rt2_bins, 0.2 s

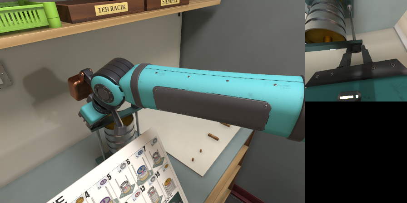R 713 349 1054, 57 21 -79, -35 94 0, 30. Base. Camera 252 413 1407, 71 -43 -56, -54 -84 -3

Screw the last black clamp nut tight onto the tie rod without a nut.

0 128 129 128 128 128 74 207 128 128 128
